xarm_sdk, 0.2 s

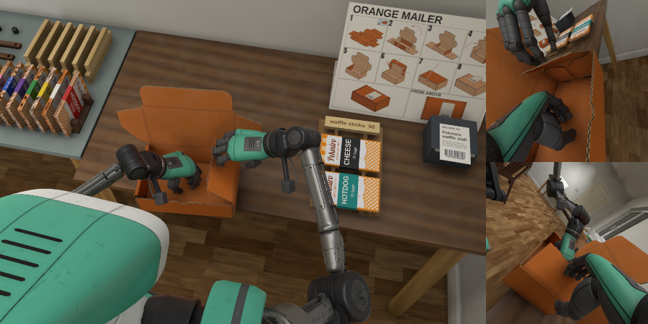R 518 -106 879, 20 28 -94, -16 96 25, 52, tips 15 13 124, 21 78 125, 4 82 125, -12 82 122, -28 84 109. L 482 19 778, 1 1 -100, -67 74 0, 19, tips 15 -30 124, 21 -64 125, 4 -64 125, -12 -64 121, -27 -67 109. Base. Camera -77 -252 1890, 51 11 -85, 20 -98 -1
right.set_servo_cartesian([518.0, -105.9, 879.4, 165.2, 13.6, -174.1])
right.set_gripper_position(459)
right.move_thumb(14.8, 12.8, 124.0)
right.move_index(21.0, 77.6, 125.2)
right.move_middle(4.3, 81.6, 125.0)
right.move_ring(-12.1, 81.9, 121.7)
right.move_little(-27.8, 83.6, 108.9)
left.set_servo_cartesian([481.8, 18.5, 777.6, -180.0, 0.5, -138.0])
left.set_gripper_position(167)
left.move_thumb(15.0, -29.9, 124.3)
left.move_index(20.9, -63.7, 125.1)
left.move_middle(4.0, -63.8, 125.1)
left.move_ring(-12.5, -63.9, 121.3)
left.move_little(-27.5, -66.6, 109.0)
base.move(0.0, 0.0, 0.0)

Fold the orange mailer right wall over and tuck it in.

right.set_servo_cartesian([518.8, -86.6, 849.1, 167.9, 17.0, -174.4])
right.set_gripper_position(462)
right.move_thumb(14.8, 13.8, 124.0)
right.move_index(20.9, 80.4, 125.8)
right.move_middle(4.3, 79.6, 125.0)
right.move_ring(-12.1, 79.9, 121.7)
right.move_little(-27.8, 82.6, 108.9)
left.set_servo_cartesian([480.6, 19.4, 765.7, -180.1, 0.3, -138.0])
left.set_gripper_position(185)
left.move_thumb(17.8, -28.8, 125.2)
left.move_index(20.9, -64.5, 125.3)
left.move_middle(4.0, -63.9, 125.2)
left.move_ring(-12.5, -63.8, 121.3)
left.move_little(-27.4, -66.5, 108.9)
base.move(0.1, 0.0, 0.0)
